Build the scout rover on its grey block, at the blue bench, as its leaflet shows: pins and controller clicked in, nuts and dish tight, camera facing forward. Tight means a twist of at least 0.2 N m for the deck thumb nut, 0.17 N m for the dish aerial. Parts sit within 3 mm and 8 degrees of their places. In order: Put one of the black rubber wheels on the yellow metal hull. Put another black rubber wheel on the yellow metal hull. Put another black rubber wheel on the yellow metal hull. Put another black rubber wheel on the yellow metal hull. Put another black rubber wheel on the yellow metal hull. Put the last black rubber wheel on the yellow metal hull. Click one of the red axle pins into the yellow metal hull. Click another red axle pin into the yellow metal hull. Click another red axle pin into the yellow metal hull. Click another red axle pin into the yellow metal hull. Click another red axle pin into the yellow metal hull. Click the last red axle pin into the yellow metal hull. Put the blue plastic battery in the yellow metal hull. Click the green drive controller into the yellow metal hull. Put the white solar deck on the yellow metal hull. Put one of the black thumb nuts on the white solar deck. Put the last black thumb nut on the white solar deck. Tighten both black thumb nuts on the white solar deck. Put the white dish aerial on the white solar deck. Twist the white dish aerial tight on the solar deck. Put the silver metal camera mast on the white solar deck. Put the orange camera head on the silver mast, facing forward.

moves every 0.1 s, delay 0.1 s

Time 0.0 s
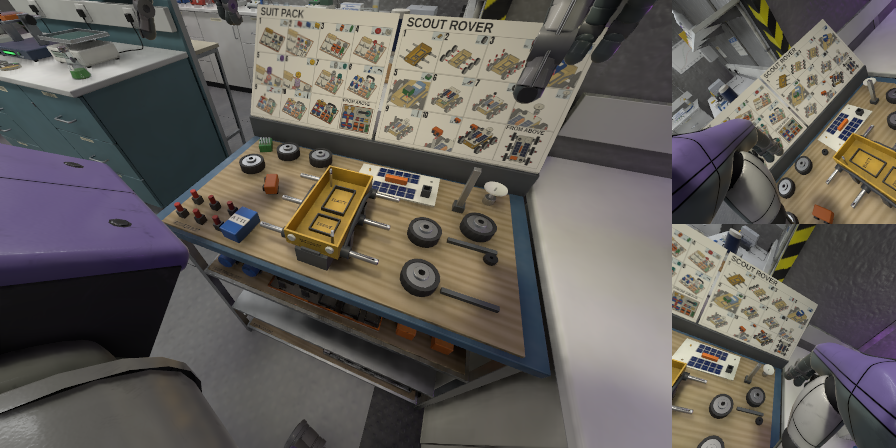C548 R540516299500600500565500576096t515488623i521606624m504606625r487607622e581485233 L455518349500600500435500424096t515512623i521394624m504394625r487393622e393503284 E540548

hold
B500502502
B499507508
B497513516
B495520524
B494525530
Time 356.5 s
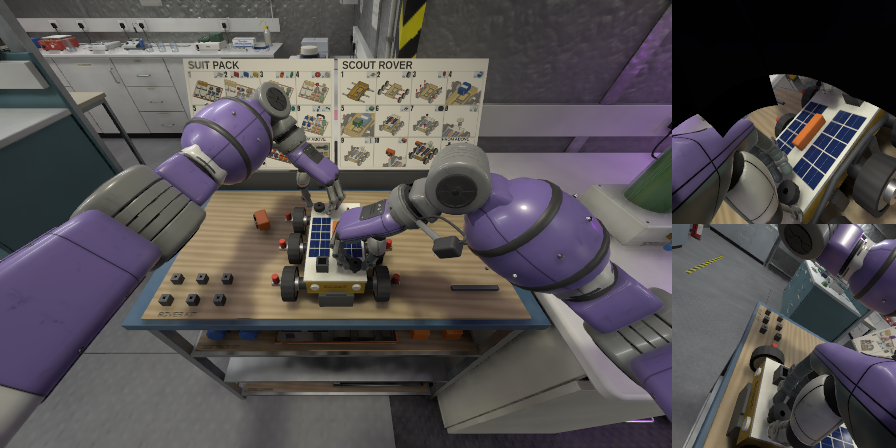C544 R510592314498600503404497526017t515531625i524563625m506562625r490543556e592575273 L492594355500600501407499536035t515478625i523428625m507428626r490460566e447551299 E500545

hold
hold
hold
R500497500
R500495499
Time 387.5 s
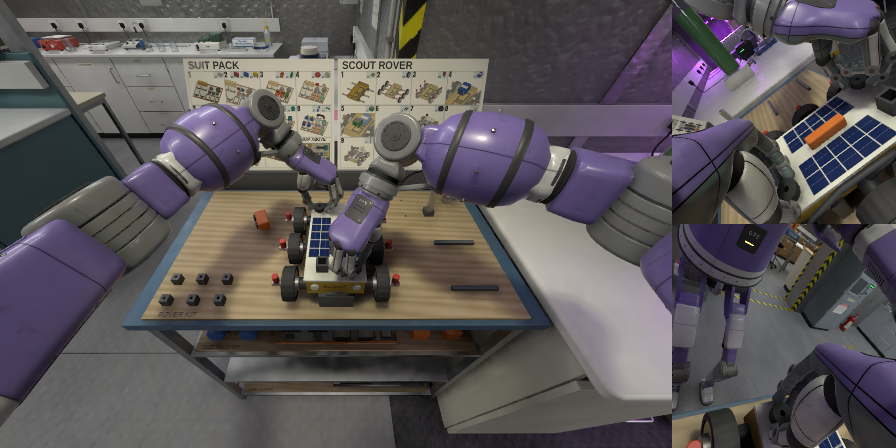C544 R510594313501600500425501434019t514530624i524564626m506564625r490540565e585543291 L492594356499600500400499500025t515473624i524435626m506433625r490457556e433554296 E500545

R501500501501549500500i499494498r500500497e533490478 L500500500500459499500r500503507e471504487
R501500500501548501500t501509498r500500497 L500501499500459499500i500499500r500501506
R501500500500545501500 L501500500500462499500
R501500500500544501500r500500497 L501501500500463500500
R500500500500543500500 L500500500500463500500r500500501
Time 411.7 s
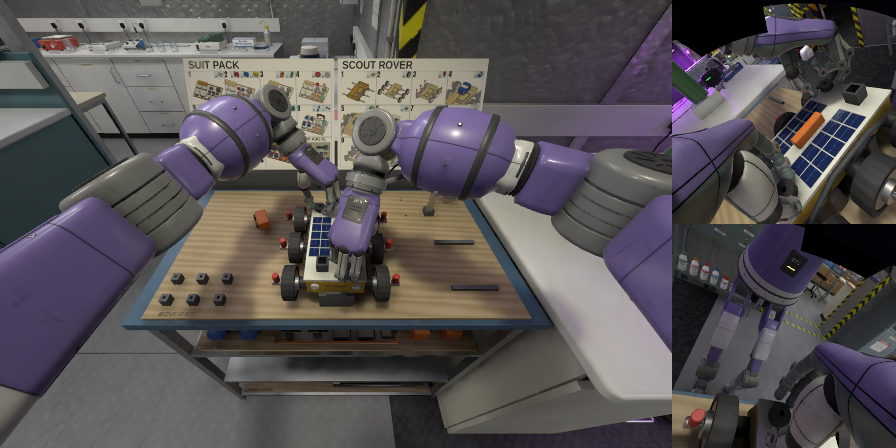C544 R510594314500600500458500409032t515523624i524570626m506570625r490540566e575543295 L492595356500600500406500535017t517469625i524438625m506437626r490457555e447548300 E500545

R501501501500502500500t500511500i500494500m500490500 L502500502500499500500t500501500i500499500m500499500
R501501501500506500500t500505500i500496500m500495500 L502500502500495500500t500501500i500499500
R500500500500513500500t500499499m500500499 L502500502500489500500t499501500i500498500m500498500
R500501500500524500500t502515495i499493498m500492496r500500499 L501501501500479500500t499502500i500497500m500497500
R501501501500535500500t504531487i497487495m500484493r500500497e529500487 L500500500500470500500t498505500i500494500m500494500r500501502
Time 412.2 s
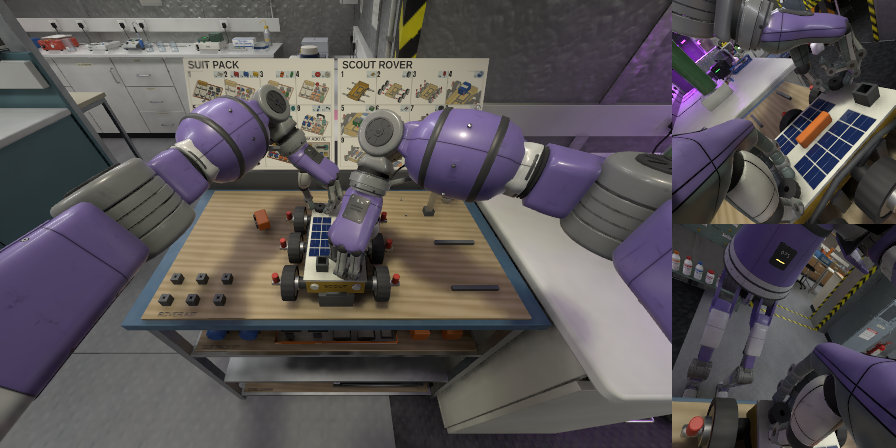C544 R510594314500600500446500416020t514529625i524564625m506565625r490540566e578544294 L492594356499600500403499525023t518473625i524436625m506435625r490457555e444549299 E500545

R501500501500540500500t506541480i497481492m499479490 L500500499500466499500t497505499r500501505
R500500500500541500500t506538481r500500497 L500500499500466499500t498503500m500497500r500501505
R500500500500542500500r500500497e531494481 L500501500500465499500r500501505
R499499500500541501500i495481492m501482491 L500500500500465500500t499499500r500501505
R499499500500541501500m501483492r500500497 L500500500500465500500r500501504
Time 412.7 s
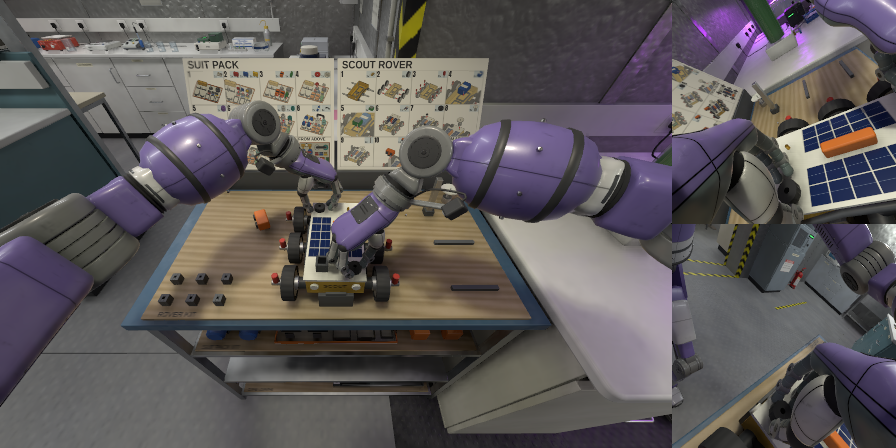C544 R510595314501600500403501474013t515533624i526562625m504561624r490540562e593543286 L492595356499600500407499463032t516477625i524430625m506430626r490458561e426556293 E500545

R499499500500539501500 L500500500500466499500r500501503e486499495
R499499500500532501500t505537481r500501497 L500500500500472499500r500501502
R499499501500525500500 L500500500500479500500
R499499502500521500500 L499500501500482500500
R499499502500520500500t504537481m502485492r500501498e501496499 L499501500500483500500
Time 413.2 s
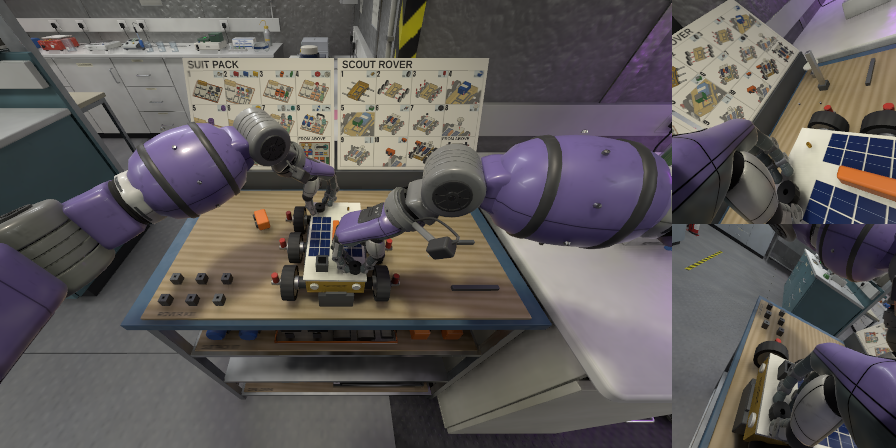C544 R510594313501600500405501532014t515533624i524563625m503560624r490541558e601539280 L492594356500600500437500423031t515476624i524430625m506430626r490460566e420556290 E500545

R499499502500521500500 L500500500500483500500
R499499502500521500500t504536482r500501499 L500500501500483500500
R499499502501521500500 L500501500500482500500
R499499502501521500500t503536483m501486493r500501499 L500501500500482500500
R499499502500521500500 L500501500500483500500
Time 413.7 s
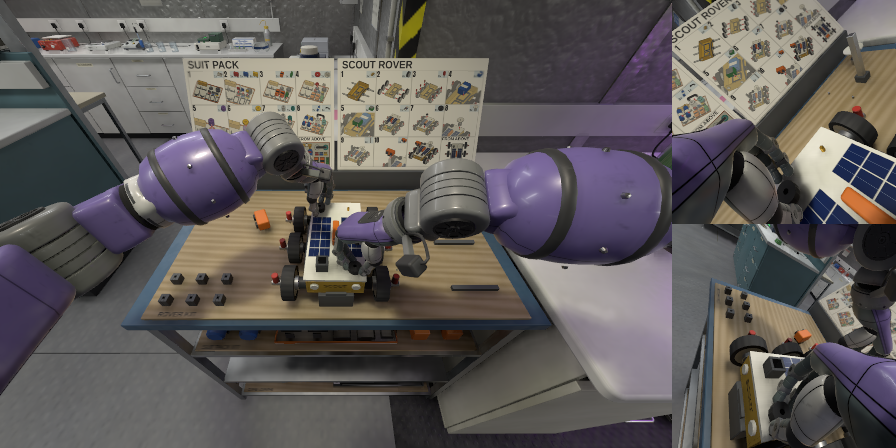C544 R510595313500600500421500561014t515532624i524563625m504560624r490542556e602539279 L492594356500600500461500408031t515476624i524430625m506430626r490460566e421557291 E500545

R499499502500521499500t503535483i497482493 L500500500499483500500
R499499502500521499500e489502509 L500500500499483500500
R499499502500521500500t504534484 L500500501500482501500
R500499503500521500500i496484493 L499501501500482501500e511498505
R500499503500521499500t506533485i496484494 L500501500500483500500
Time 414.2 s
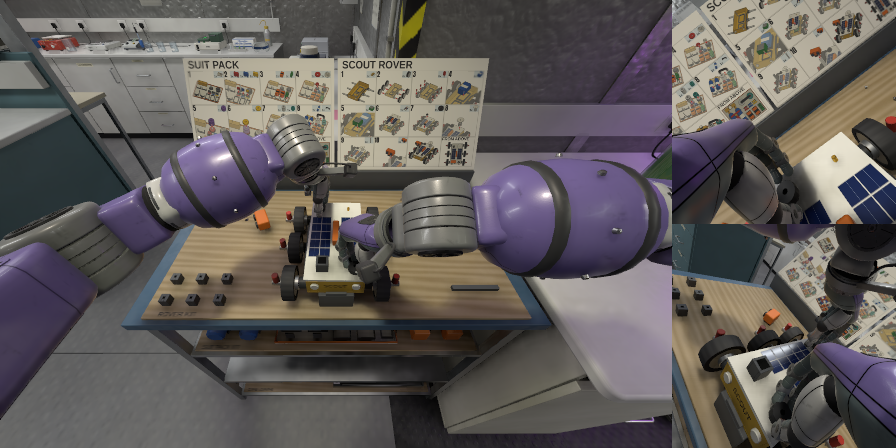C544 R510595313500600499450500586014t513532624i525562625m505561625r490543555e598542283 L492594356500600499493499400031t515476624i524430625m506430626r490460566e426558292 E500545

R500499503500521499500m500486493 L500500500500483500500
R500499503501521499500 L501500500500483500500
R500499503500521499500e481501512 L500500501500483501500
R500499503500522499500t507532486i496485494m500486494 L499501500500483501500
R500499503500522499500 L500500500500483500500
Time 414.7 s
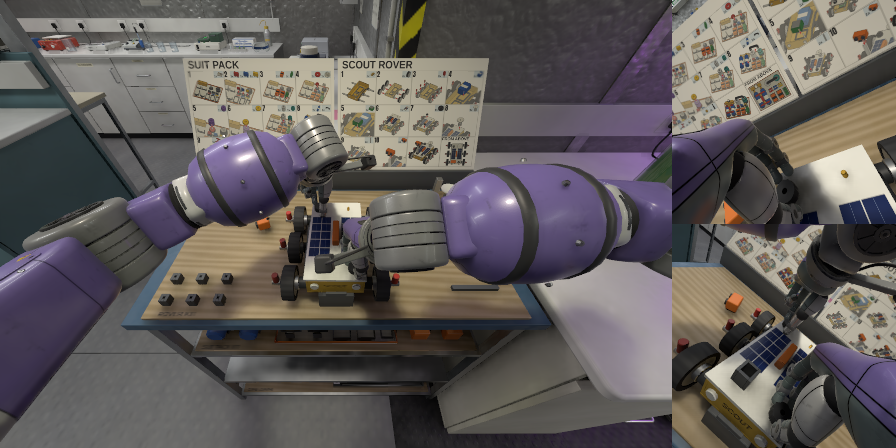C544 R510595313499600499488501599014t513532624i525561625m505561625r490543555e590544288 L492594356500600500528499404031t515476624i524430625m506430626r490460566e433558295 E500545

R501499503500521499500t507531486m501487494 L500501501500483500500
R501499502500521499500 L501500501500483501500
R500499502500520499500e480498510 L500500500500483501500
R500499502500512499500 L500500500500490500500
R500499502500505499500
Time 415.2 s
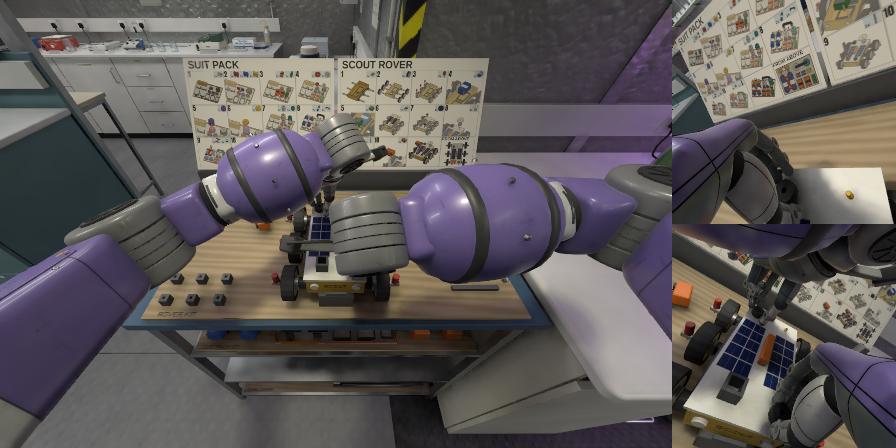C544 R510595313499600499522501598015t513532624i525561625m506561625r490543555e580546293 L492595356500600500554500416031t515476624i524430625m506430626r490460566e442559296 E500545

hold
hold
R500500500500500500500t507533486m499487494
hold
hold
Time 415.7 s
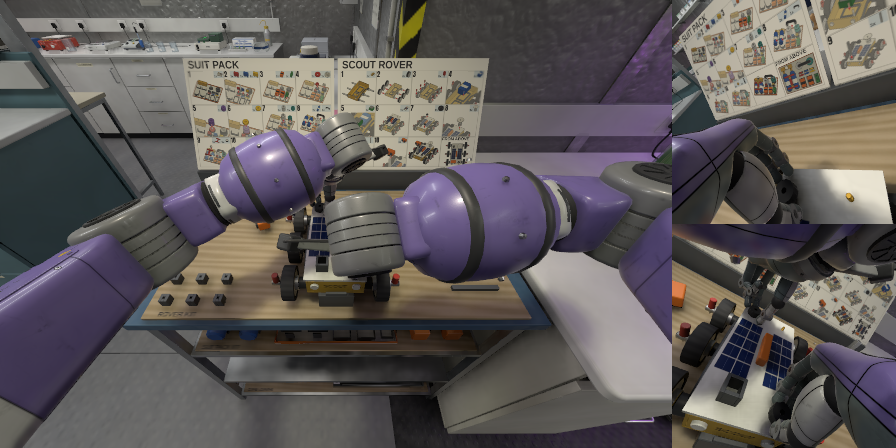C544 R510595313499600500526500597015t513532624i525562625m506562625r490543555e579545293 L492595356500600500556500417031t515476624i524430625m506430626r490460566e442559296 E500545

R500500501
R500500500500500500500
hold
Rt508531486i496483493
hold
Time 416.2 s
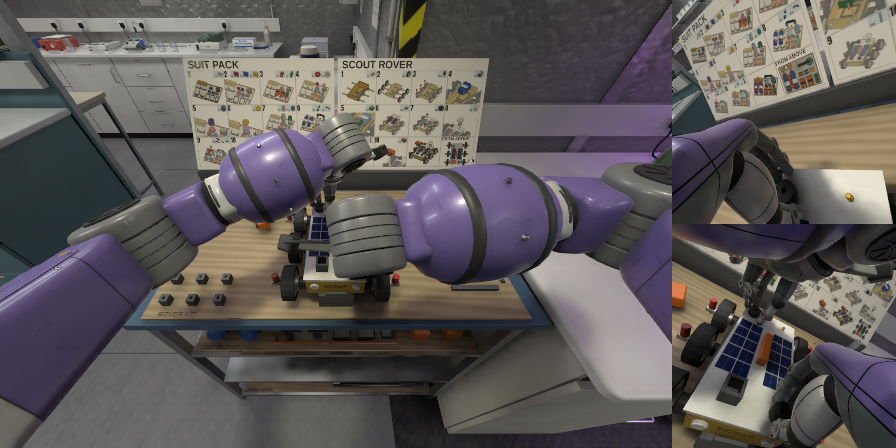C544 R510595313498600500525500597015t514533624i525562625m505562625r490543555e580546293 L492595356500600500556500417031t515476624i524430625m506430626r490460566e442559296 E500545

R500500500500500500500
hold
hold
hold
R500500502500500499500t504526490i496486495m500489496e498496501 Lt500498500i500502500m500503500
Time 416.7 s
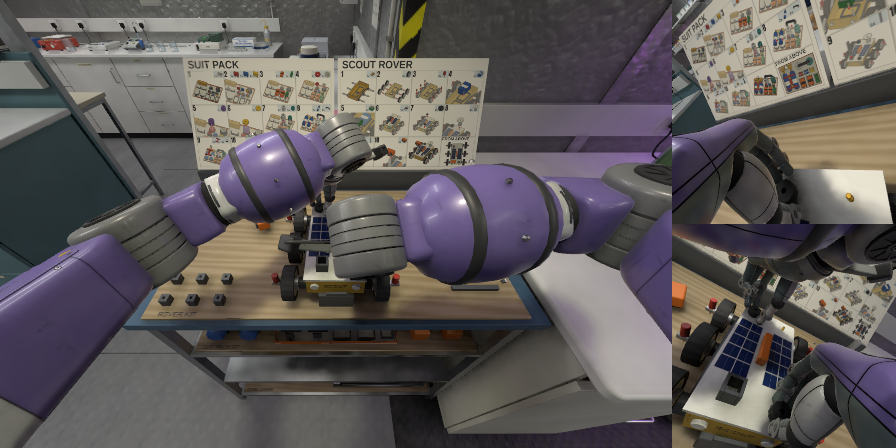C544 R510595313498600500525500597015t515532624i525563625m505562625r490543555e580546293 L492595356500600500556500417031t515476624i524430625m506430626r490460566e442559296 E500545

R500499503500499498500t502510497i498494498m500496498e498491502 L500500500500501500500t500492500i500508500m500508500
R500499503500491499500t500499500i500501500m500501500e506492498 L500500500500508500500t500496500i500504500m500503500
R500500503500481499500m500502500 L500501500500517500500t500494499i499503500m500503499r500500499
R500500502500465500500t500500499i501502500m500503500 L499501501500530500500t501490498i499503499m500504498r500500497
R500500501500452500500t500500499i501503500m500503500e542488477 L499500501499540500500t501488497i499505499m500505498
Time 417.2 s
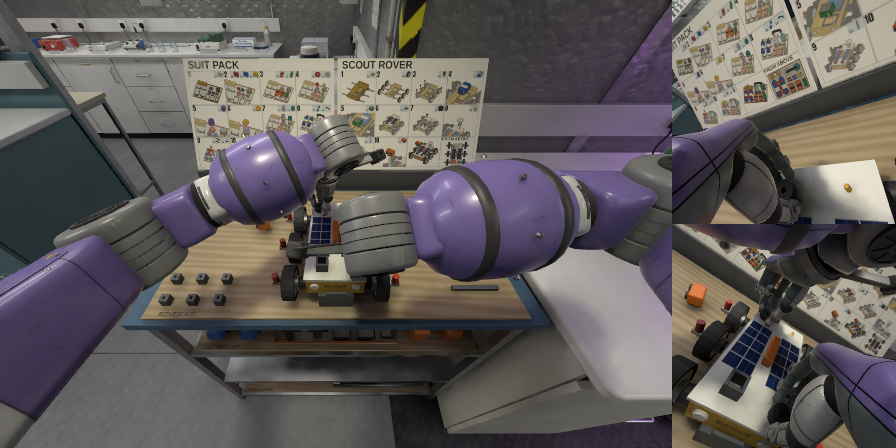C544 R510595314500600500506500600020t515528625i525563625m505563625r490543555e582543292 L492595356500600500541500409021t515471624i523435625m506435625r490460565e439559296 E500545

R501500500500446500500t500497499i500506500m500505500r500499501 L499500501500545500500t500489497r500500497
R502500500500447500500t498495500m501505500r500499505 L499500501500545499500t499489497i500503499m500504499r500500497
R502501501500450500500t498495500i499503500r500497506 L498500501500543499500t498489497e472494491
R501500501500453501500t499498500m501502500r500497507 L498500502500540499500r500500497
R500500501499456501500r500499505 L499500502500537499500r500499497
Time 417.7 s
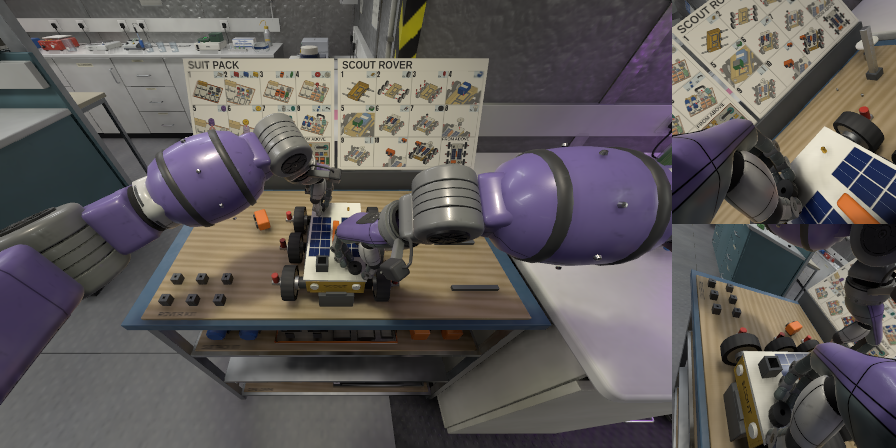C544 R510595313502600500424501565031t515523624i525569625m506569625r490541560e600538281 L492595356499600499464499407018t517470624i523438625m506436625r490460561e423558291 E500545

R501500502499457501500r500500504 L499500502500536499500
R500499502500458501500i499500500 L499500502500536499500
R500500501500454501500r500500502 L499500502500540499500r500499498
R500500501500450500500 L499500503500543499500
R500500501499447500500 L500500503500544499500
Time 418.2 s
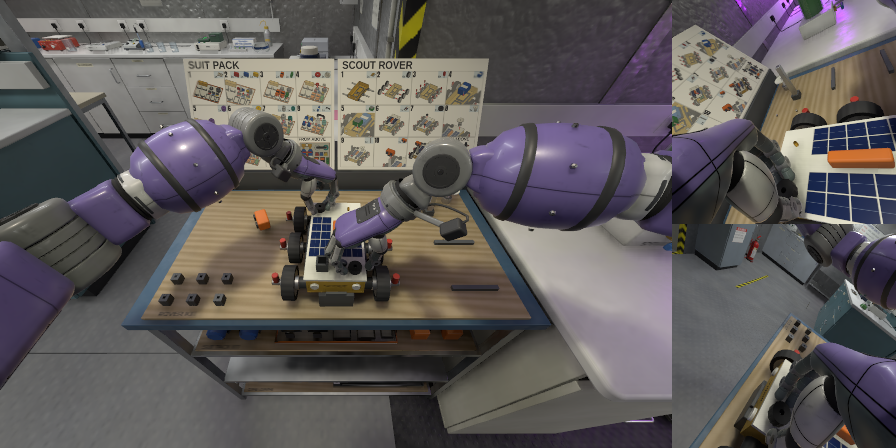C544 R510595314501600501401501490031t515523624i524569625m506569625r490540566e598537283 L492595356499600499413499451018t517470624i524438625m506437625r490458557e421556291 E500545

R499500500499445500500 L500500503500546499500t497489497r500499499
R499501500500448500500e460504522 L501500503500544500500
R500501501500453500500 L501500503500541500500
R501501501500462499500 L502499502500533499500
R501501501500479499500 L502499501500518499500
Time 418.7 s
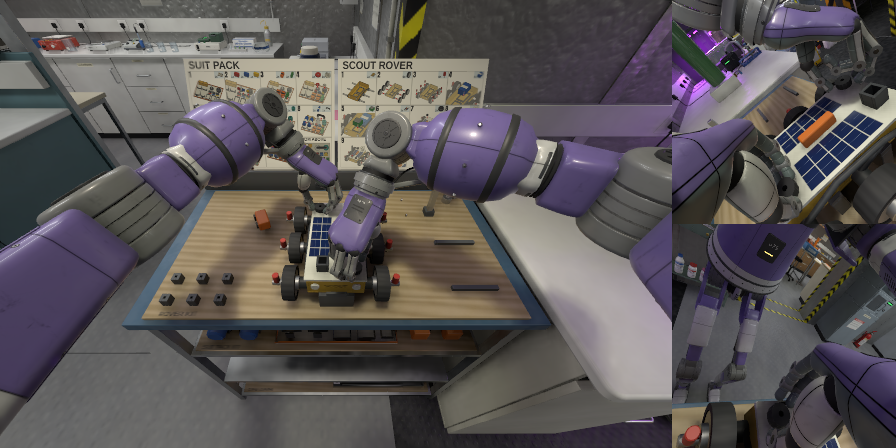C544 R510594314499600501441500419031t515523624i523569625m506569625r490540566e580542294 L492595356499600499402499520018t518470624i524437625m506436625r490457556e440551298 E500545

Lt495490497i499504499
R501500500500499499500
hold
hold
L500500501
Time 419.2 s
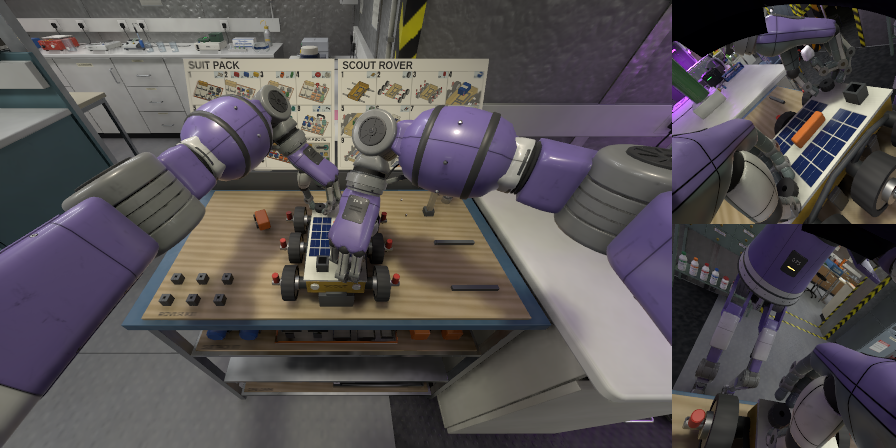C544 R510594314500600500458500409031t515523624i523569625m506569625r490540566e576542295 L492595356500600499406500535018t517469624i524437625m506436625r490457556e448547300 E500545

hold
L501500501
hold
Rt500499500i500501500 Lt497491497m500505498
Rt500505500i500495500m500495500 L502500501t498496499i500502500m500502499
R500501501500501500500t500510500i500490500m500489500 L503500501t500501500i500499500m500499500
R500501501500504500500t500511500i500490500 L503500501500497500500
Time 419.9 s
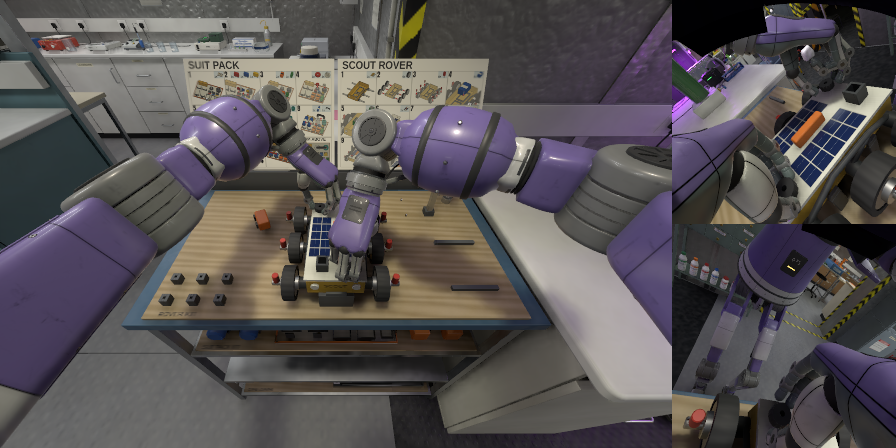C544 R510594314500600500458500409027t515525624i523567625m506567625r490540566e575542295 L492595356500600499406500535019t516470624i524436625m507435625r490457556e447548300 E500545

R501500500500509500500t500503500i500496500m500495500 L503500501500493500500t500501500i500498500m500498500
R501500500500514500500t501507498i499496499m500497498r500500499 L501500501500488500500t499501500i500497500m500497500
R501501501500518500500t503523492i498489496m499489494r500500497 L501500501500484500500t499502500i500496500m500496500
R501501501500520500500t506536483i497483492m499482490 L501500500500483500500t498503499
R501500501500521500500t506537482i497481492m499481490r500500497 L500500500500483500500m500498500
